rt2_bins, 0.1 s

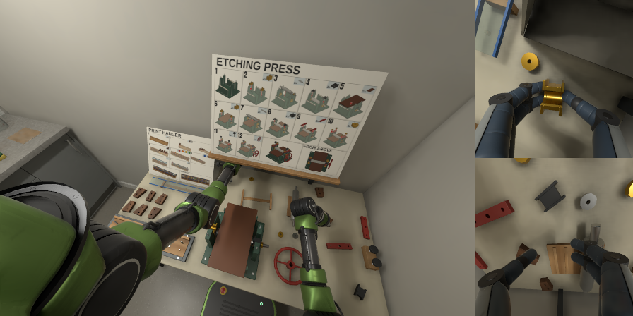R 486 -247 941, 21 -12 -97, 2 99 -12, 52, tips 0 -35 146, 12 34 147, -12 34 146. L 660 233 879, -19 20 -96, 95 28 -13, 24, tips 0 20 144, 12 -21 146, -12 -20 146. Base. Camera 109 20 1775, 62 17 -77, 26 -97 0

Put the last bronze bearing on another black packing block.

0 128 128 128 128 128 128 150 128 128 128 128 128 128 128 128 128 126 128 129 128 117 128 236 128 129 129 128 128 128 128 128 128 128 128 128
